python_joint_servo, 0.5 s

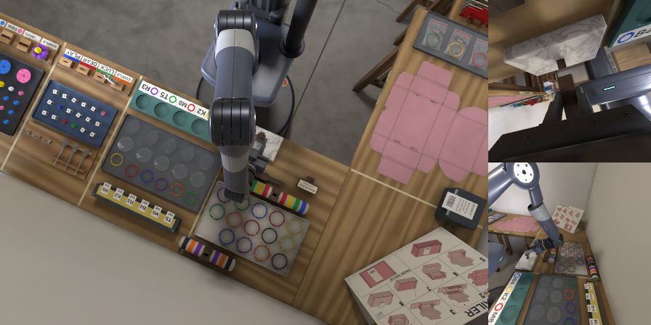R joints -25 62 86 21 89 -167, 281 192 99, -87 -2 -50, 2 -100 1, 27. Torso joints 541. Base. Camera 441 212 1108, -6 -4 -100, -43 91 -1
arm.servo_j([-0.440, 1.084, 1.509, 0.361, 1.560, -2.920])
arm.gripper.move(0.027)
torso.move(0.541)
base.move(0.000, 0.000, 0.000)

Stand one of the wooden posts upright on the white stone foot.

arm.servo_j([-0.444, 1.093, 1.513, 0.364, 1.545, -2.920])
arm.gripper.move(0.000)
